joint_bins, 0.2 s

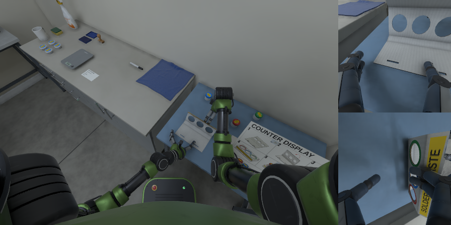R joints 5 11 98 -10 -93 -150, 509 -253 64, -29 22 -93, -74 57 36, 59, tips 0 -39 137, 12 37 138, -12 38 138. L joints -47 -21 103 41 -23 56, 400 -81 23, 84 -29 -45, -38 -92 -12, 126, tips 0 75 145, 12 -74 147, -12 -74 147. Torso joints 690. Base. Camera 98 2 830, 51 0 -86, 0 -100 0

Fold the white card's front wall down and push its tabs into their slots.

122 119 141 129 117 133 120 128 128 128 128 128 128 128 128 128 128 128 128 128 128 128 255 128 128 128 128 128 128 128 128 128 128 128 128 128
